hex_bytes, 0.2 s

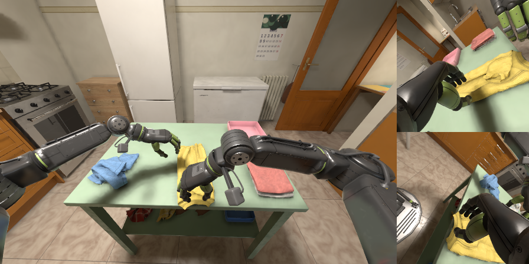R -5 403 219, 7 100 2, -100 7 4, 35, tips 15 22 124, 21 71 125, 4 72 125, -12 72 122, -28 74 109. L -117 399 411, 30 95 9, -92 31 -23, 35, tips 15 -22 124, 21 -72 125, 4 -72 125, -12 -71 122, -27 -74 110. Base. Camera 1312, 0 58 82, 100 0 0

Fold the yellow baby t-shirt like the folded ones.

7B980281A8008147FFA378008008008008008008008008008008008008008008007BC7FA82D7FA8127FAA2F8008008008008008008008008008008008008008008008068017FF
